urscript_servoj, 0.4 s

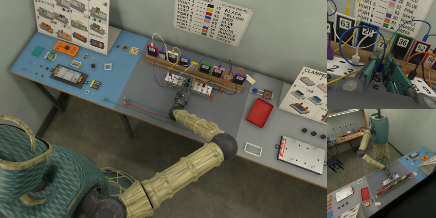R joints 84 31 47 93 -34 69 140, 906 -135 873, 99 16 0, 16 -99 0, 15. Torso joints 747. Base. Camera 183 -371 2242, 33 19 -93, 51 -86 0
servoj([1.4652, 0.5387, 0.8141, 1.6217, -0.5864, 1.2091, 2.4447])
rq_move(221)
set_torso([0.747])
set_base([0.000, 0.000, 0.0000])

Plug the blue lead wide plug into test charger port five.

servoj([1.4660, 0.5386, 0.8121, 1.6223, -0.5889, 1.2054, 2.4439])
rq_move(198)
set_base([0.000, 0.000, 0.0004])
